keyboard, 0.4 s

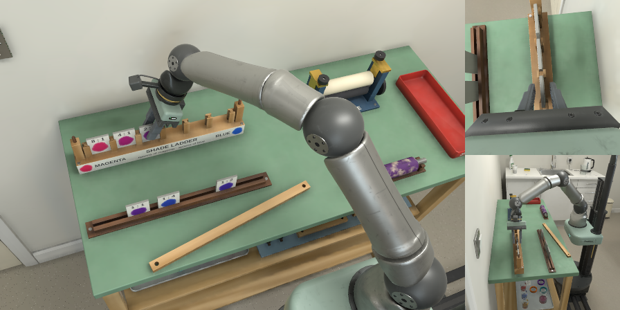R -122 856 629, -38 91 -15, -36 0 93, 28. Base. Camera 940, 8 83 55, 100 -10 0

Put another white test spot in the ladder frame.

> d3 r43 s14
